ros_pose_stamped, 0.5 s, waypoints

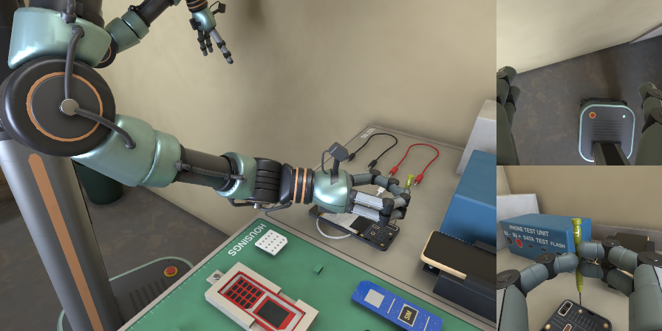R 369 -513 89, 74 -67 -1, -67 -74 1, 0, tips 0 -10 130, 12 6 132, -12 7 132. L 439 241 161, 37 0 -93, 0 -100 0, 126, tips 0 75 145, 12 -74 147, -12 -74 147. Base. Camera -73 -733 398, 47 72 -51, 84 -54 0
right_pose: {position: {x: 0.3689, y: -0.5125, z: 0.0890}, orientation: {x: 0.664, y: -0.254, z: 0.655, w: 0.257}}
right_gripper: {position: 0.0000}
right_thumb: {thumb_x: 0.0000, thumb_y: -0.0095, thumb_z: 0.1295}
right_index: {index_x: 0.0115, index_y: 0.0064, index_z: 0.1316}
right_middle: {middle_x: -0.0115, middle_y: 0.0066, middle_z: 0.1317}
left_pose: {position: {x: 0.4392, y: 0.2413, z: 0.1612}, orientation: {x: -0.982, y: 0.000, z: -0.189, w: 0.002}}
left_gripper: {position: 0.1261}
left_thumb: {thumb_x: 0.0000, thumb_y: 0.0751, thumb_z: 0.1454}
left_index: {index_x: 0.0115, index_y: -0.0741, index_z: 0.1465}
left_middle: {middle_x: -0.0115, middle_y: -0.0741, middle_z: 0.1465}
base: {forward: 0.0000, left: 0.0000, turn_left: 0.000}

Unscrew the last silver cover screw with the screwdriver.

right_pose: {position: {x: 0.3659, y: -0.5126, z: 0.0857}, orientation: {x: 0.528, y: -0.482, z: 0.509, w: 0.480}}
right_thumb: {thumb_x: 0.0000, thumb_y: 0.0055, thumb_z: 0.1225}
right_index: {index_x: 0.0115, index_y: -0.0115, index_z: 0.1156}
right_middle: {middle_x: -0.0115, middle_y: -0.0133, middle_z: 0.1127}
left_pose: {position: {x: 0.4403, y: 0.2425, z: 0.1602}, orientation: {x: -0.982, y: 0.000, z: -0.189, w: 0.002}}
